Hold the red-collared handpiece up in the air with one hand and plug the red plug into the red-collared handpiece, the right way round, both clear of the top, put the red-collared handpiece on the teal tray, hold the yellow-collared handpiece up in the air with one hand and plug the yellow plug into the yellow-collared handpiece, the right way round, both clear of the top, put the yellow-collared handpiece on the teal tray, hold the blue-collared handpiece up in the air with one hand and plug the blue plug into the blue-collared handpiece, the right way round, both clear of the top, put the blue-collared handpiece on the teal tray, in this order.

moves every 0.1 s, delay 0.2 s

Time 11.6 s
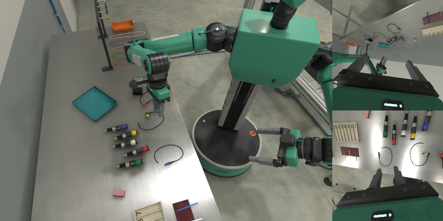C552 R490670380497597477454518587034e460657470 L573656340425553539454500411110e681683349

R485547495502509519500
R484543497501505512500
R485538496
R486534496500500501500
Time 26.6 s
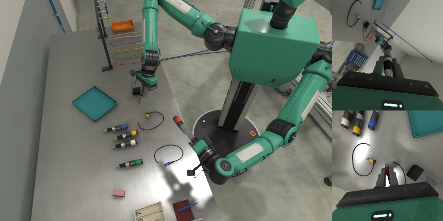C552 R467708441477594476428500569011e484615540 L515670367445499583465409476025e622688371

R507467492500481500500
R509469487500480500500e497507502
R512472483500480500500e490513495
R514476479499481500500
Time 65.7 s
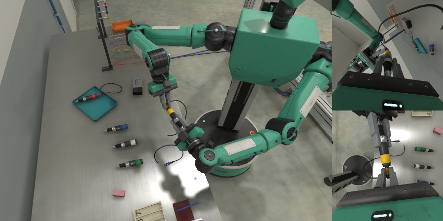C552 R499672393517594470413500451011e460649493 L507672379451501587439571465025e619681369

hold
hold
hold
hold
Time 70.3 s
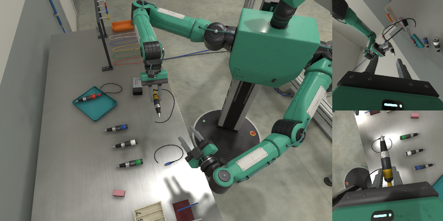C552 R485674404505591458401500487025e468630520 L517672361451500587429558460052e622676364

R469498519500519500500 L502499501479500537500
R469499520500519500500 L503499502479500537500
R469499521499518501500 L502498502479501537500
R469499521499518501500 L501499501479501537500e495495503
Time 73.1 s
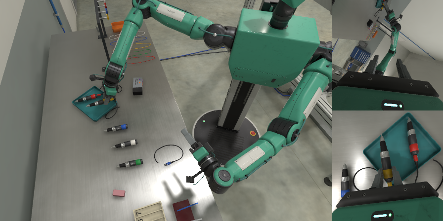C552 R413718438461591486465500594025e470624522 L517672362451500587463409480052e620679368

R501497500
hold
hold
hold
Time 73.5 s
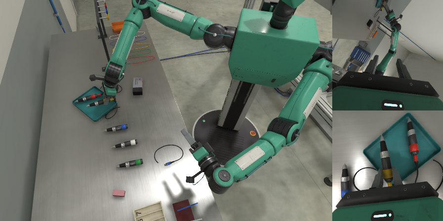C552 R413717438461591486465500594025e470624522 L517672361451500587463409480052e620679368

R495506501499500500500
R489514501
R491519501
R497518501
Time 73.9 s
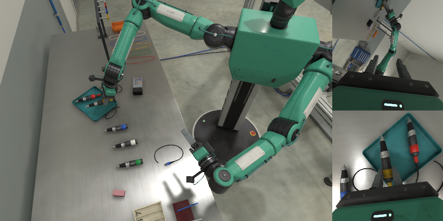C552 R411720438461591485465500594025e470625522 L517672362451500587463409480052e620679368

R500512501
R502507501
hold
hold
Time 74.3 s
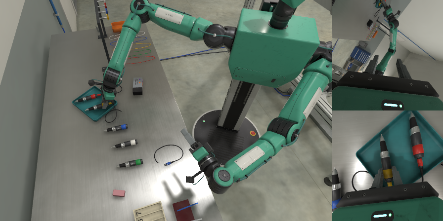C552 R409727438461591485465500594025e468628519 L516672361451500587463409480052e620679368

hold
hold
R501500500500500501510
R501500500500500501509
hold
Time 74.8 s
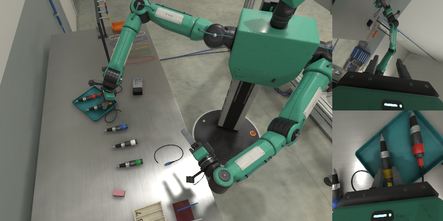C552 R409727438461591485465501594027e468629518 L517672362451500587463409480052e619679368

hold
R505490502
R511477505e506492511
R520466502
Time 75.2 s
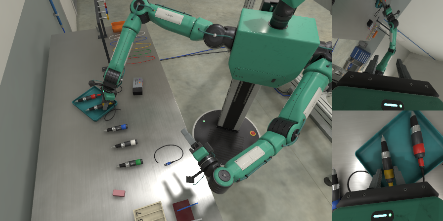C552 R409727438461591485465500594034e468629518 L517672361451500587463409480052e620679368

R528462495500502500500
R533471483500503500500
R535485471500504500500
R535496463500504500500
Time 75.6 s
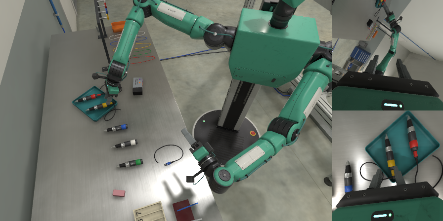C552 R417715438460591485466500594034e471624524 L517672362451500587463409480052e620679368

R534501461500504499500
R535502460500504499500
R535502460500503500500
R533502463500503500500
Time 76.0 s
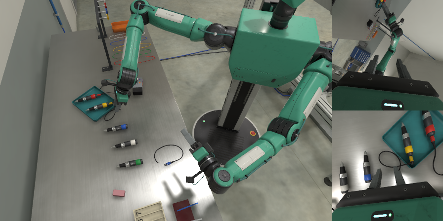C552 R431712423460591488472500596034e467631517 L516672361451500587463409480052e619679368

R529502468500503500500
R520501478500502500500
R510500490500501500500
hold
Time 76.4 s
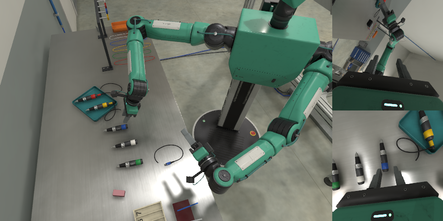C552 R445713407460591490476500597034e462645504 L517672361451500587463409480052e620679368

hold
hold
L502499501
hold
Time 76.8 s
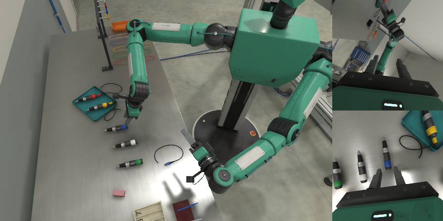C552 R447714404460591490477500597034e461647501 L517672362451500587463409480052e620679368

R502499500
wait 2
R501499501
hold
R500501501
R496511500
R492521499500501500500
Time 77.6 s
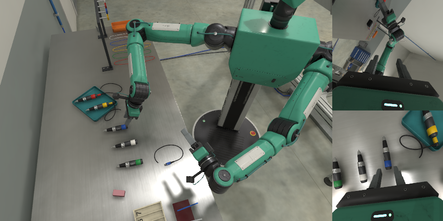C552 R447714404460591490477500597034e461647501 L517672362451500587463409480052e620679368

R489527498
R488527498
R491521499
R495511499
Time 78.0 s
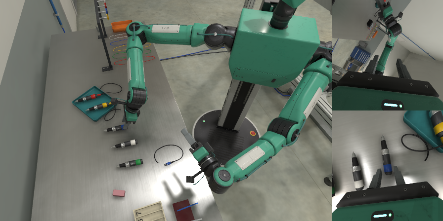C552 R443724403460591491478500598034e461650499 L517672362451500587463409480052e620679368

R498504500
hold
hold
hold
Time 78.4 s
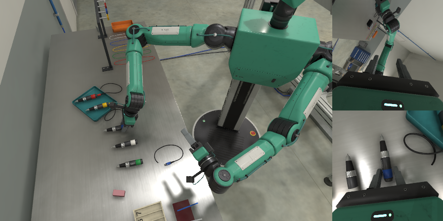C552 R440729403460591491478500598034e461652498 L517672362451500587463409480052e620680368

R502498501500500501466
hold
R501499500500500500500
hold
R502490501
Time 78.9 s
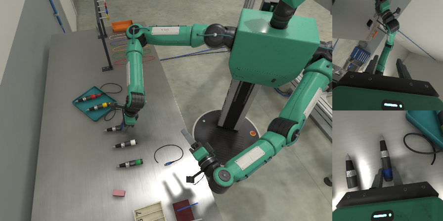C552 R441729403459591491478500598025e461652498 L517672362451500587463409480052e620679368

R505473502
R507461501500496500500
R508458499500488501500
R510462496500483501500 L507499494500499500500
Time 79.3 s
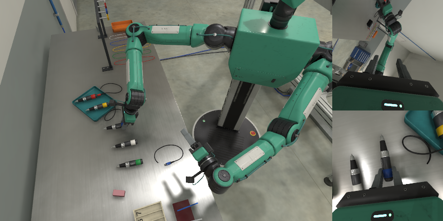C552 R442722403460591491477500597025e461651499 L516672361451500587463409480052e620679368

R513464492500481500500 L515499482500495500500
R516468487500481500500 L523499470500492500500e524506486
R519471482500481500500 L529499462500490500500
R522477478500481500500 L531498458500489500500
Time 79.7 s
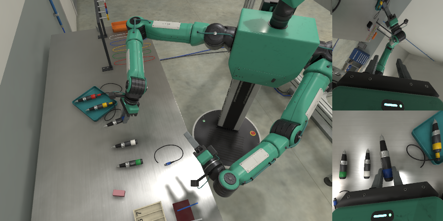C552 R446706400463591481453500588025e462645503 L520672356447501585464409478052e622681366

R523482476500481500500 L531499458500488501500
R523485475500481500500 L530498459500488501500
R524487474499481500500e497510479 L531498458500488500500
R525489473499481500500e497509478 L531499458500489500500
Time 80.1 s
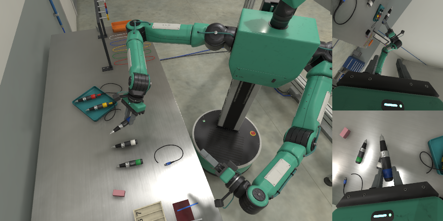C552 R454698391470591473433500574025e461647500 L531672340435501576468409473052e636685360

R526489473499481501500e498512475 L531499458501489501500
R526489473500481501500e499515472 L531498458501489501500
R525490474500481500500e500513471 L530498458500489500500
R525489474500481500500e500511471 L520499465500489500500
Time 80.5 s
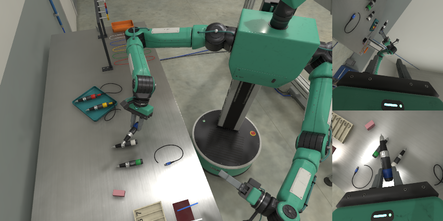C552 R466693378480591464412500548025e460652491 L546672318421500562474409467052e647686355

R525489474499481500500 L502499479500490500500
R525489474499481500500 L492498491500493500500
R525489474499481500500 L494497499
R526488474500481500500
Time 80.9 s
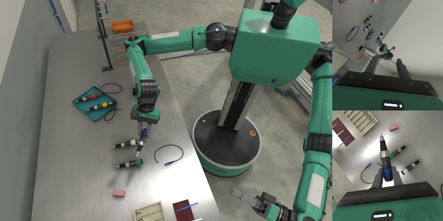C552 R476689366491591460402500521025e460656479 L550672305413500549479409463052e653684353

R527489474500481500500 L502499501
R526489474499481501500
R526489474499481501500
R525488475499481500500
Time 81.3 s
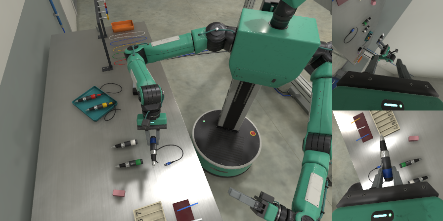C552 R485686355502591459400500495025e461660465 L549672305412500548480409463052e653684353

R526489475500481500500
R526489475500481500500
R526489475500481500500
R525489475499481500500
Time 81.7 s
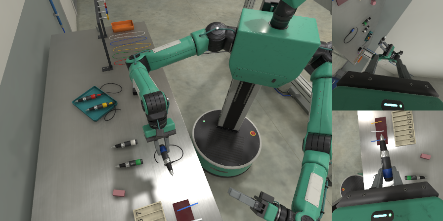C552 R497681342515591462407500463025e465662451 L549671305412500548480409463052e652684353

R525489475499482500500
R526489476500482500500
R526489477499481501500
R527490478499481501500
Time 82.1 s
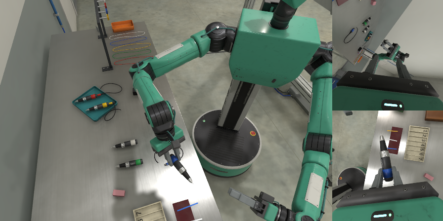C552 R508677331526591468421500438025e471661435 L549672305412500548480409463052e653684353

R529493479500481500500
R530494481500483500500
R529496484499486500500
R522497490499491500500
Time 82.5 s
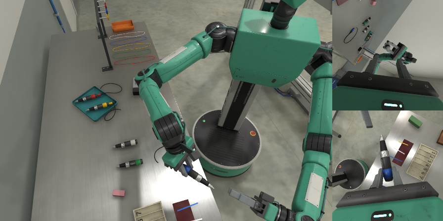C552 R520674321534591476443500418025e479658421 L549671305412500548480409463052e653684353

hold
hold
hold
hold
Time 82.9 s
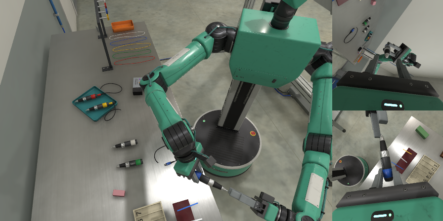C552 R527674317536591480452500412025e485657413 L550672305412500548480409463052e653684353

L490500506
L478501513500499501500
R501498501 L468500518
L466500520
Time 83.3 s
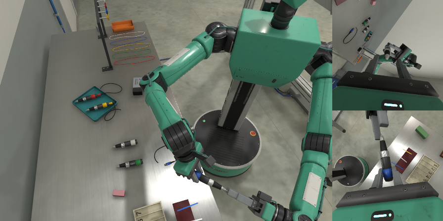C552 R526673317536591480452499413025e485657413 L546672306412500548480409463052e651684353

L471499517
L480499513e487494502
L490499507
L499499502
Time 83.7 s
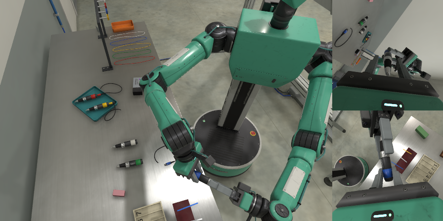C552 R526673317536591479451499413025e485657413 L532672314412499548481409463052e643685357

hold
hold
L502499502500500500460
L502499502500500500460
L502499501500500500460
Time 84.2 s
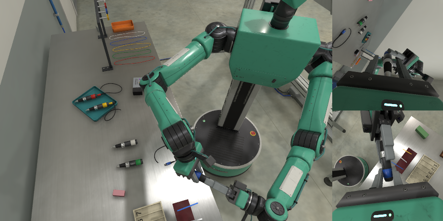C552 R526673317536591480451499413025e485657413 L531672314412499547481409463052e642684357

R502498501500500500500 L502499501500500500475
hold
hold
R502499501500499500510
R502499501500499500509
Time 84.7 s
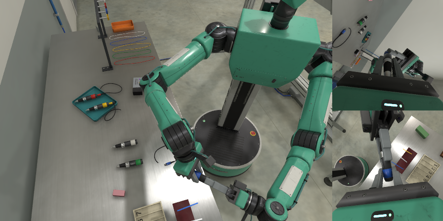C552 R526674317536591480451500413025e485657413 L531672315412499548481409462025e642684357

hold
hold
R494499505500501500500
R481500512500502500500
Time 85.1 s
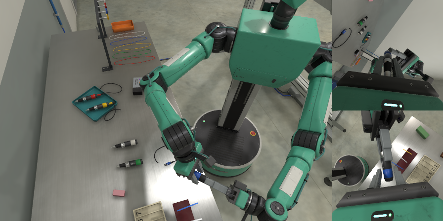C552 R527674317536591480452500412034e485657413 L531672315412499547480409462025e642684357

R476501516500506500500
R480502514500512500500
R486503511500517500500
R489504510500519500500
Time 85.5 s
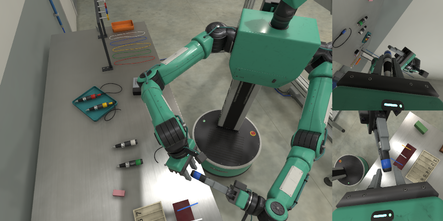C552 R520674321535591479448500414034e481658418 L531672315412499547480409462025e642684357

R490506510500518500500
R491508511501518501500
R492508511501519501500
R494509511500519500500
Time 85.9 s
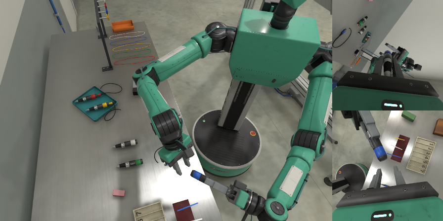C552 R514677325528591470428500431034e476660426 L531672315412499547480409462025e642684357

R495510511500518500500
R496511511500518500500
R498511511500519500500
R498512511501519500500
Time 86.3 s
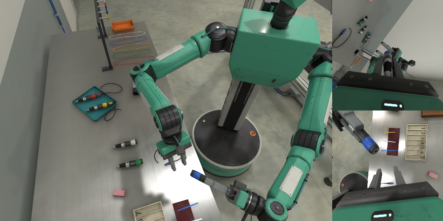C552 R511680329520591465413500451034e472662433 L531672315412499547480409462025e642684357

R499512511501518500500
R499513511500518500500
R499512511500519500500
R499512511501519500500
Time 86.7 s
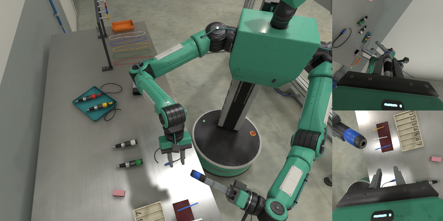C552 R509687334508592461402500481034e470664438 L531672315412499547480409462025e642684357

R500511511501518500500
R500512511500518500500
R499513511500518500500
R499512512500519500500
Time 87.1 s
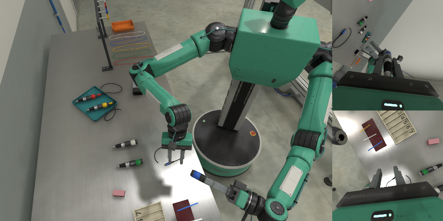C552 R508692339497592461400500509034e470667441 L531672315412499547480409462025e642684357

R499512512501519500500
R499513512501518500500
R500512511500518500500
R500512512500519500500
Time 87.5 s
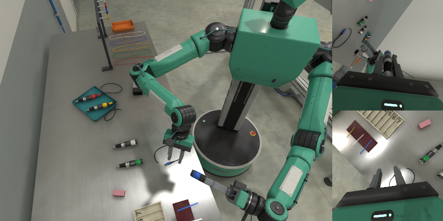C552 R507698343487592463406501534034e470670443 L531672315412499547480409462025e642684357

R500512512500519500500
R500512512501518500500
R500513511501518500500
R500514510500519500500
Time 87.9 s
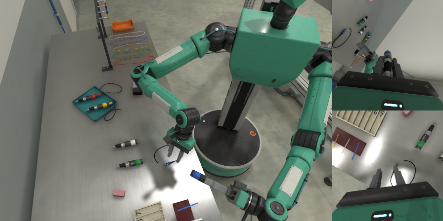C552 R506704348477592469421501561034e471673443 L531672315412499547480409462025e642684357

R500514509500519500500
R500514508500518500500
R500514506500517500500
R500513504501516500500e505503492
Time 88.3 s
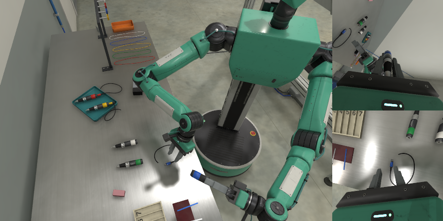C552 R506711352469592477441500581034e473677442 L531672315412499547480409462025e642684357

R501509502501511500500e502498493
R501502501500505500500
hold
R501498501
